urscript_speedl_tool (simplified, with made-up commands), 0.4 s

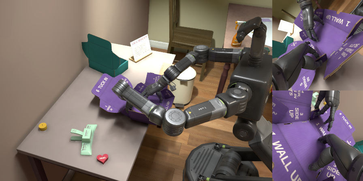R 111 1046 1150, -3 100 0, -98 -3 -18, 96, tips 15 -10 122, 21 106 124, 4 106 125, -13 107 121, -28 103 103. L -25 997 1034, -15 99 -7, -47 -13 -87, 49, tips 20 -38 124, 20 -52 124, 4 -152 103, -13 -107 121, -28 -104 102. Base. Camera 1861, 1 64 77, 100 -2 0

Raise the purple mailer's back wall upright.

right: speedl(in_tool([-0.001, 0.000, 0.000, 0.00, 0.00, 0.00]), a=5)
right: rq_move(1)
right: set_thumb([0.000, 0.000, 0.000])
right: set_index([0.000, 0.000, 0.000])
right: set_middle([0.003, 0.000, 0.000])
right: set_ring([0.000, 0.000, 0.000])
right: set_little([0.000, 0.000, 0.000])
left: speedl(in_tool([0.049, -0.014, -0.007, -0.24, -0.19, 0.04]), a=5)
left: rq_move(167)
left: set_thumb([-0.001, -0.003, -0.001])
left: set_index([0.000, 0.000, 0.000])
left: set_middle([0.000, 0.000, 0.000])
left: set_ring([0.000, 0.000, 0.000])
left: set_little([0.000, 0.000, 0.000])
set_base([0.000, 0.000, 0.000])
